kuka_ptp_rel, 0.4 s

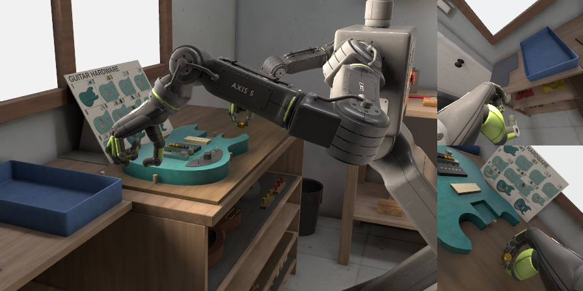R joints 74 69 -88 117 53 -52 45, 471 -257 73, 1 0 -100, 97 26 1, 12, tips 15 33 124, 24 60 125, 5 60 125, -10 40 59, -21 40 54. L joints 129 108 -112 106 69 -74 22, 363 578 185, 0 0 -100, -92 -39 0, 11, tips 17 -28 106, 17 -65 108, 7 -44 74, -10 -40 66, -21 -39 59. Torso joints 373. Base. Camera -121 1306 496, 38 -88 -29, -92 -40 1

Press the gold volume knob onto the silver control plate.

R: PTP_REL {A1 4.53, A2 -8.10, A3 4.21, A4 5.47, A5 1.27, A6 -12.73, A7 7.70}
R: GRIP(0.6)
R: SET_little({little_x -0.5, little_y 1.2, little_z -0.8})
L: PTP_REL {A1 -0.01, A2 -0.04, A3 -0.04, A4 -0.06, A5 0.01, A6 0.04, A7 0.00}
